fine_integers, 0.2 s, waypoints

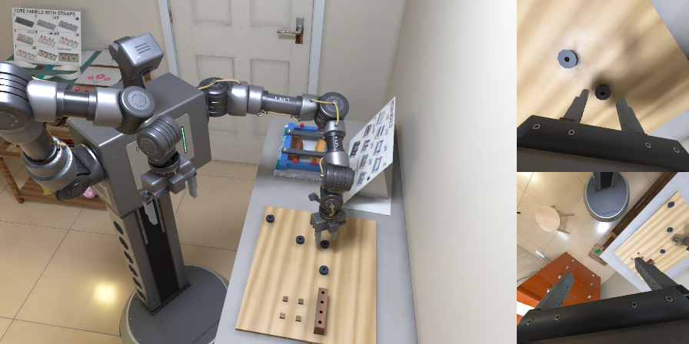R 364 -131 494, 0 0 -100, 0 100 0, 110. L 498 352 62, 0 0 -100, 43 90 0, 50. Base. Camera 1041 -512 1282, -52 52 -67, 71 70 -1
36431,-13059,49438,9,-31411,-14,11000,49811,35154,6160,-6948,-30630,-51,5044,0,0,0

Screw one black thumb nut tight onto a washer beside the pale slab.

36440,-13064,49433,7,-31411,-11,11000,49811,35154,3560,-7040,-30647,-51,4444,6,3,7
